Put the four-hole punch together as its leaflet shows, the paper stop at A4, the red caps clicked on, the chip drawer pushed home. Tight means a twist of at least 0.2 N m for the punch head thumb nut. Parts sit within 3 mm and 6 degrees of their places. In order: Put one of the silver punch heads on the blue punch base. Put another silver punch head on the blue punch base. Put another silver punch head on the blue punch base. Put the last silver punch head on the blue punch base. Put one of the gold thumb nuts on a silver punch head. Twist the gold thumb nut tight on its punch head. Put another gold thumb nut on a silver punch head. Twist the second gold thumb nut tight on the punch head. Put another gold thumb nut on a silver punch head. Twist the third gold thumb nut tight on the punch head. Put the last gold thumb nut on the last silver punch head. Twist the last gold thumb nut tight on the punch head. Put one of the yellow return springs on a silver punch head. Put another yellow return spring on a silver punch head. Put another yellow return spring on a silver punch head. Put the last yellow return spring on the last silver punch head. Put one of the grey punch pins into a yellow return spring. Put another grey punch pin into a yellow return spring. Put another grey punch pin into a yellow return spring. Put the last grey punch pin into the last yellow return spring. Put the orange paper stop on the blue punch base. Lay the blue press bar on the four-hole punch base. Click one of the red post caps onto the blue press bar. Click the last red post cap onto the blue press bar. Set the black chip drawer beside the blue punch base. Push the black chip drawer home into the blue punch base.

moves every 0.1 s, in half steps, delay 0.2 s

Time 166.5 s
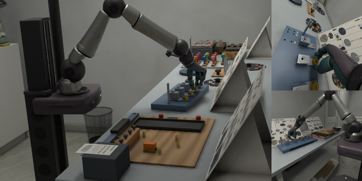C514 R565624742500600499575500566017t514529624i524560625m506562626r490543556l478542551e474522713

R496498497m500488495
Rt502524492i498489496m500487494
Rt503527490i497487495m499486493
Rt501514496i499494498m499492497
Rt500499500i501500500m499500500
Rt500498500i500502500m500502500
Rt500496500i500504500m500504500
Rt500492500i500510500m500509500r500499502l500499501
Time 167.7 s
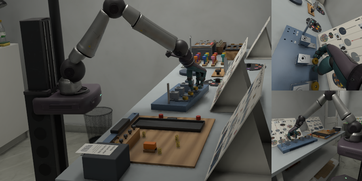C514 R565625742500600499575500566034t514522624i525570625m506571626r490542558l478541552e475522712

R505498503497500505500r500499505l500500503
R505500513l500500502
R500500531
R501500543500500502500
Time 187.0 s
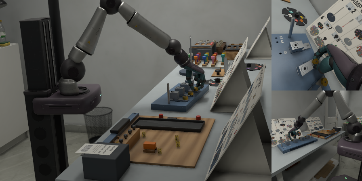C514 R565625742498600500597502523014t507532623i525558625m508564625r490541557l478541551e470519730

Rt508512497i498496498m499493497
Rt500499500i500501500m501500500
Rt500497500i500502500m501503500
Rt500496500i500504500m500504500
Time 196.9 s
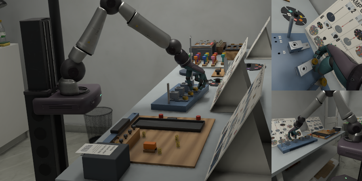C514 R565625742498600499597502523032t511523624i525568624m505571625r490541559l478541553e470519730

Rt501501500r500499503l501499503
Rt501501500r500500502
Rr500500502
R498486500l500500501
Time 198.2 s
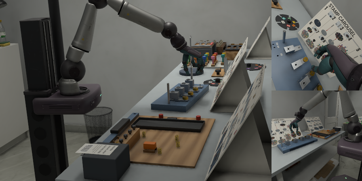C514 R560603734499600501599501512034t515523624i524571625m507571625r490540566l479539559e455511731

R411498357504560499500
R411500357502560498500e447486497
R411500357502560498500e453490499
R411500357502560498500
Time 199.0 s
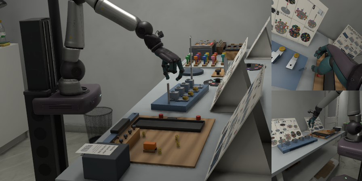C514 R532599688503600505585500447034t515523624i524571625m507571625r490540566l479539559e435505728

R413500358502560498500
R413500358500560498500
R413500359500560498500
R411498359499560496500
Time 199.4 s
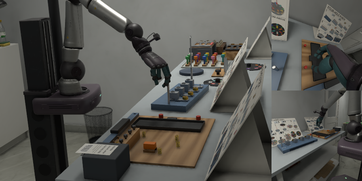C514 R518599665506600505563500422034t515523624i524571625m507571625r490540566l479539559e433504727

R411500359499560496500
R411500359499560496500
R413500359500560498500
R413500359500558498500
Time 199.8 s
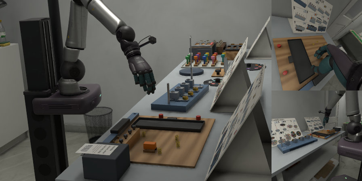C514 R503599641510599503532500405034t515523624i524571625m507571625r490540566l479539559e440506727

R413504359498558498500
R412512361499558496500
R421542376499554496500
R434578396499544496500
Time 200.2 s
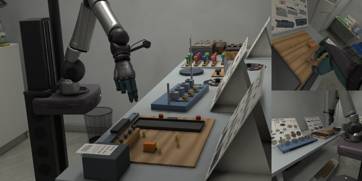C514 R489599618512599500499500400034t515523624i524571625m507571625r490540566l479539559e454510721

R455612430500530498500
R473628462
R487616485500508500500
R494594499
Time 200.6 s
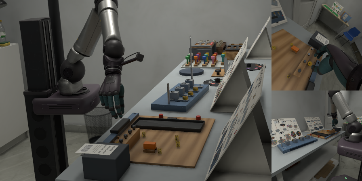C514 R478610599514599497472500404034t515523624i524571625m507571625r490540566l479539559e468519707

R498560502
R498534502498500500500
R500516502
R498506502
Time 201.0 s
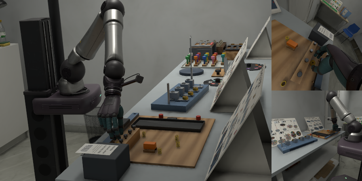C514 R476627597513599496469501405034t515523624i524571625m507571625r490540566l479539559e474525698

hold
R498502500
hold
hold
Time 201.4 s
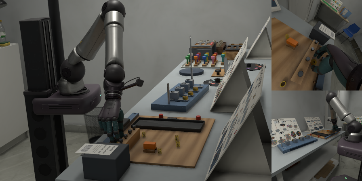C514 R477629597514599496469500405034t515523624i524571625m507571625r490540566l479539559e474526697

hold
R500506502i500499500m500499500
R500514502
R500522502
R500522502
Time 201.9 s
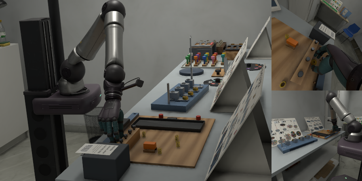C514 R477630597513599496469500405033t515523624i524571625m507571625r490540566l479539559e475526697

hold
R498506500
hold
hold
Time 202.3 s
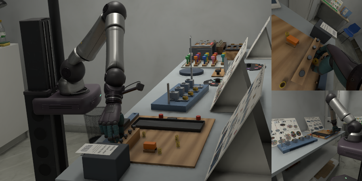C514 R477633597513599496469500405033t515523624i524570625m506570625r490540566l479539559e476528696

hold
Rt500505500i500495500m500496500
hold
Rt500505500i500495500m500496500
Rt500505500i500495500m500496501
Ri500495500m500496501
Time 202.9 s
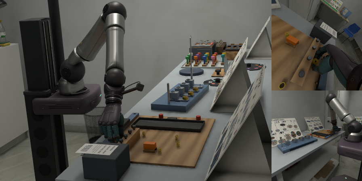C514 R477633597513599495469500405026t515526624i524567625m507567625r490540566l479539559e476528695

Rt500499500i500495500m500496500
Rt501505499i499497499m499498499
Rt502518494i498493497m499493497r500500498l500501498
R499502504t503529489i498489495m499490495r500500497l501500497
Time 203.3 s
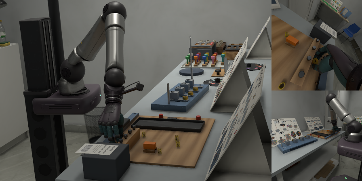C514 R476633596513599495469500405020t515528625i524562626m507564626r490540566l479539559e476528695

Rt503530488i498487495m499488495l501500497
R499498504t503528489i498486495m500487495r500500497l501500498
R500482502r500500497l500500498
R500460502t503527489l500500498
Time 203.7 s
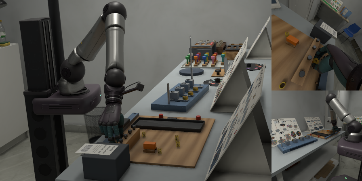C514 R477633597513599495469500405016t515532624i524562625m506564624r490540563l479539557e476528695

R500424500m499486494r500500497l500500498
R499394504500498500500
R510370520500488500500r500501497l500501498
R524364544500476500500
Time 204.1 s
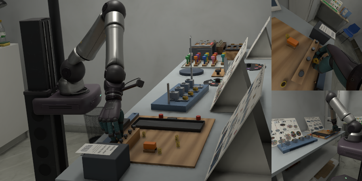C514 R477628597513599496469500405016t515532624i524561625m507564625r490540560l479539554e474526698

R543384578500458500500
R560418606500442500500r499501498l500501499
R574456628500430500500
R580480637500424500500
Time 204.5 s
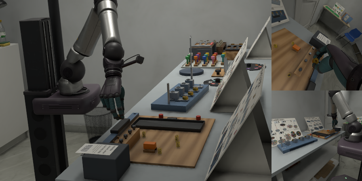C514 R480607603514599497480500402016t515532624i524562625m506564625r490541558l479540552e464516710

R583494642500420500500
R583498642502420500500r500502499l500501499
R585498642500420500500
R585498642500420498500
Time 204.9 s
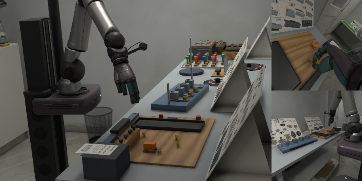C514 R493602625513599503521500402016t515532624i524562625m506564625r490542556l478541551e444507718

R585498642500420498500
R583498642502422498500
R585498642502422500500
R585498644502422500500
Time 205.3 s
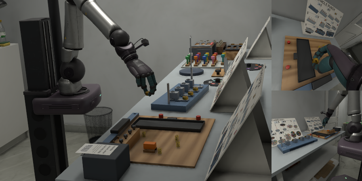C514 R507602648511599508563500422016t515532624i524562625m506564625r490543556l478542551e432504719

R587498642502420498500
R587498642502420498500
R587498642502420498500
R587498642502420498500e558510496
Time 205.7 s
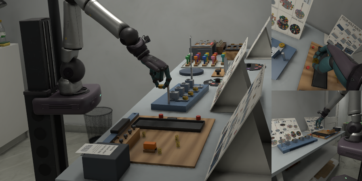C514 R521601672505599512590500457016t515532624i524562625m506564625r490543556l478542551e432504719

R587500644502420498500
R587500644502422498500
R587500644502422498500
R585500642502422498500
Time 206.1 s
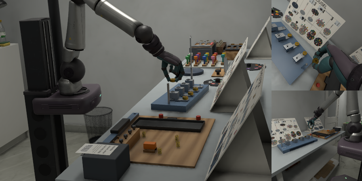C514 R536601696499599513600500502016t515532624i524562625m506564625r490543556l478542551e440506718

R585500644502420500500
R585500644502422500500
R585498644502422500500
R583500644502422498500
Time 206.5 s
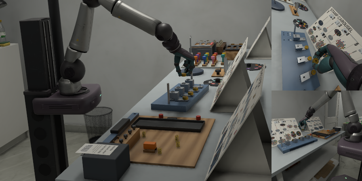C514 R550601720493599512589500546016t515532624i524562625m506564625r490543556l478542551e454510717

R582512639502422498500e626586524
R577530632500426498500e626602532
R563562609500440498500
R545586581500458498500
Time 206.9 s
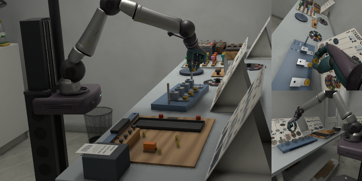C514 R564602744489599508559500580016t515532624i524562625m506564625r490543556l478542551e474521718

R524590544502476500500
R510576520
R503550505t502526489
R500528500500500498500
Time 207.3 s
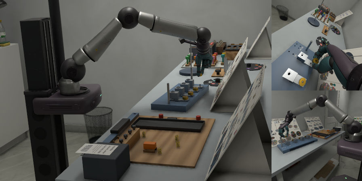C514 R573614759487599504534500594016t515532624i524562625m506564625r490543556l478542551e490537723

hold
R498504498
hold
hold
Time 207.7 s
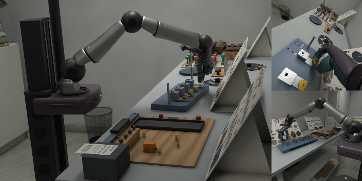C514 R574621760487599504532500595016t514532624i524561625m506564625r490543556l478542551e493540723

hold
hold
hold
R496498497
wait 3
R495498497505500497500t503526490m499485493
R491498494509500494500
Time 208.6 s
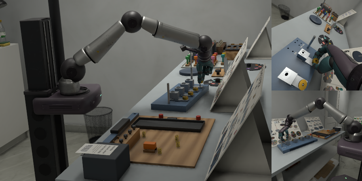C514 R574621760487599504532500595016t514532624i524561625m506564625r490543556l478542551e493540723

R491500494509500494500
R495500495
R496504499
R498508498
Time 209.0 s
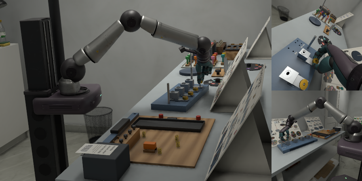C514 R573622759490599508532495595016t514532624i524561625m506564625r490543556l478542551e492539721

R498510498
R498512498
R498510500
R496510499
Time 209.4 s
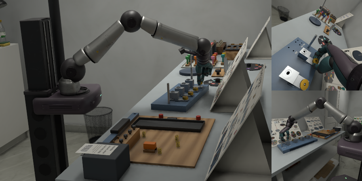C514 R573623759490599509532495595016t514531624i524561625m506564625r490543556l478542551e492539720

hold
hold
hold
R496500497t503520493i498490497m500489495
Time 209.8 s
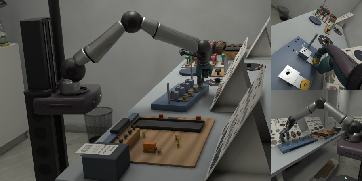C514 R573625760490599509532495595017t514532624i524562625m507564625r490543556l478542551e492540720

Rt501507498i499497499m500496498
Rt500499500i500501500m500501500
Rt500497500i500503500m500503500
Rt500495500i500504500m500504500
Rt501491500i500508500m500507500r500498504l500498503
Rt501493500m500506500l500499503
Ri500504500m500502500r500498507l501498506
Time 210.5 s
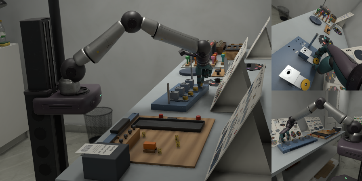C514 R573625759490599509532495595025t514527624i524566625m506568625r490543556l478542551e492540720

R500496500498500498500t500499500r500500504l501499503
R501496506488500489500r500500504l501498503
R499496514475500481500r500500502l501499503
R488498528477498481500r500500502
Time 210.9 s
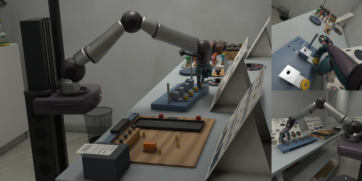C514 R573625759490599508532495595035t515522624i524571625m506572625r490541562l478540556e492540720

R478498538r500500502
R483498543495500497500l500500501
R498498549r500499501
R522498541t500503500
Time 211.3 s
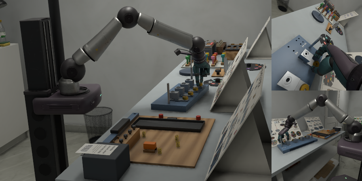C514 R572625763499600497531503595037t515520624i524571625m506572625r490541565l479539559e489535725

R542498525t499505500
R549498498t498506500
R546498473t494505500
R524500452t493501500
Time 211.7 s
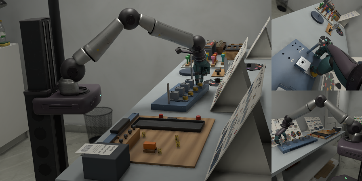C514 R575625770498600497532504595034t520522624i524571625m506572625r490540566l479539559e490537729

R502500443t494497500e500498480
R473500452t496494501e483476482
R455498470t499493501
R447498497t501495501
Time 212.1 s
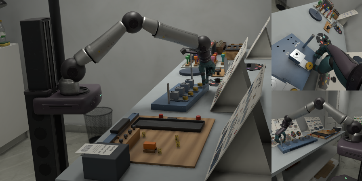C514 R579625764499600497532504595029t512527624i524571625m506572625r490540566l479539559e493541727

R453498521
R475498542t503499500
R498498549t503500500
R524498542t503503499
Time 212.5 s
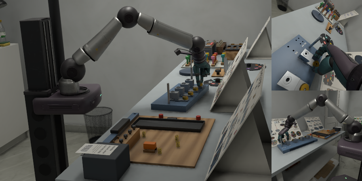C514 R572625763499600497532503595037t512520625i524571625m506572625r490540566l479539559e488535726

R542498525t501505499
R549498498t498507499
R546498473t494506499
R525500450t492502500
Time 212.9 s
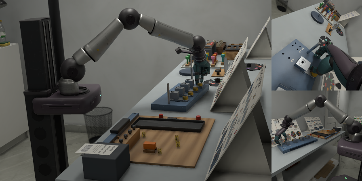C514 R575625770498600497532503595036t521521624i524571625m506572625r490540566l479539559e490537730

R502500441t493498500
R474500450t495494501
R455500468t498491502
R447500497t501492501
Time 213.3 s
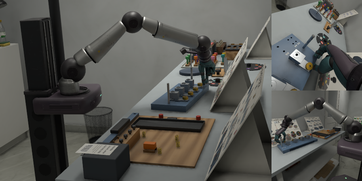C514 R579625764499600497532503595027t512530623i524571625m506572625r490540566l479539559e493541728

R454498523t503496501
R475498540t503499500
R498498549t503502500
R523498539t503504500
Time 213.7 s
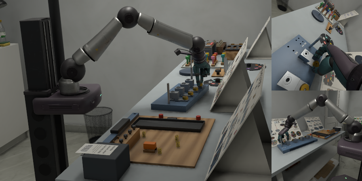C514 R572625764499600497532503595038t512519625i524571625m506572625r490540566l479539559e489535725

R542498525t501506499e528538524
R549498498t499507499e530542512
R546498473t494506499
R525500450t493502500
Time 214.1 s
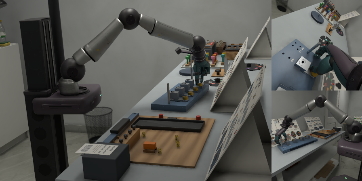C514 R575625770498600497532504595035t521521625i524571625m506572625r490540566l479539559e490537729

R502500441t493498500
R474500450t495494501
R455500468t498491501
R448500495t501491502
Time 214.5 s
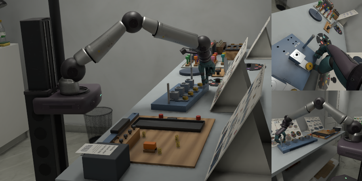C514 R579625764499600497532503595026t513530623i524571625m506572625r490540566l479539559e493541728

R453500521t504493501
R473498541t505497501
R496498548
R523498539t503501500
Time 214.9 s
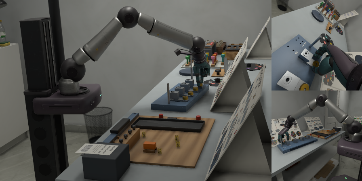C514 R572625763499600497532503595038t512519625i524571625m506572625r490540566l479539559e489535726

R542498525t501505499
R548498496t499506499
R547498471t494506499
R527500450t492502500
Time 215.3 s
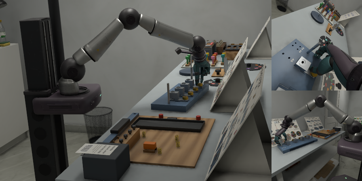C514 R575625770498600497532504595038t522519625i524571625m506572625r490540566l479539559e490537729

R502500441t491498500
R474500448t494494501
R456500464t497492501e475466485
R461500482t501492501e478472496
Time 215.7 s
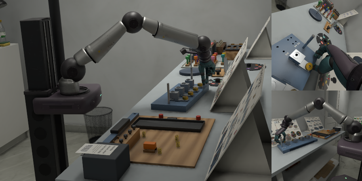C514 R579625764499600497532504595028t512529623i524571625m506572625r490540566l479539559e493541727

R475498493t502495501
Rt503499500
Rt503502500
hold
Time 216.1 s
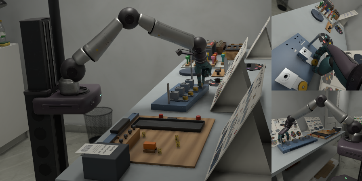C514 R574625761499600497532503595037t512520624i524571625m506572625r490540566l479539559e490536725

hold
R487498514
R478498528
R483498543
R498496549
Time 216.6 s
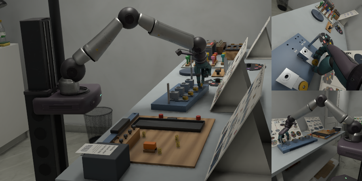C514 R573626762499600497532504595035t515522624i524571625m506572625r490540566l479539559e489536726

R523498539
R539498527t500506499
R547498498500500498500t497507499
R544498474t493508499
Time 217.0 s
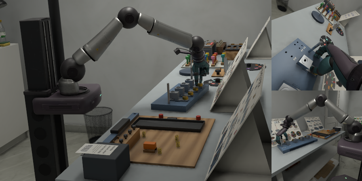C514 R573625769498600497532504595039t519517625i524571625m506572625r490540566l479539559e489536729

R526498452t491504500
R503498445t492498500
R475500452t494494501
R457500469t496491502
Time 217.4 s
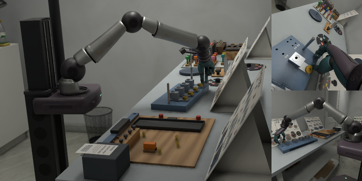C514 R579625766499600497532503595026t516531623i524571625m506572625r490540566l479539559e493541729

R450500494t500490502
R453500519t504492501
R473498539t505496500
R496498548t505500500
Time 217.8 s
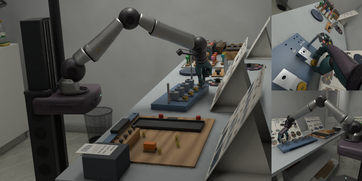C514 R574625762499600497532503595035t509521624i524571625m506572625r490540566l479539559e490536725

R523498539t504503500
R540498525t503507500
R547498499t499510499
R544498472t494510499
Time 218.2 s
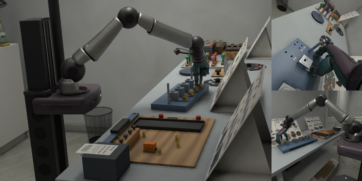C514 R573625769499600497532503595042t519515625i524571625m506572625r490540566l479539559e489536728

R528500453t492506499
R504500442t491500500e502502482
R475502452t493495501
R456500466t495490502
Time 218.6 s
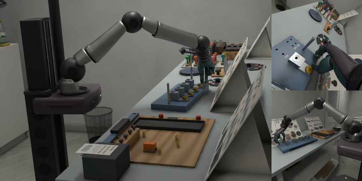C514 R579625767499600497532503595025t518531623i524571625m506572625r490540566l479539559e493541728

R448500493t499488502
R452500517t504490502
R472498539t507495501
R496498548t506499501
